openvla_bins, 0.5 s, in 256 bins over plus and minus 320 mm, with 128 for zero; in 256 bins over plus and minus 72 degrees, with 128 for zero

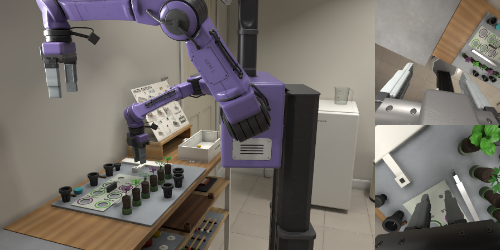R -207 152 1523, 6 96 29, 73 15 -67, 30. L -324 -92 917, 1 97 24, 7 -24 97, 94. Base. Camera 613, -1 -97 -24

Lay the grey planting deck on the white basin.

99 145 96 124 103 124 80 128 128 128 128 128 128 255 128 128 128
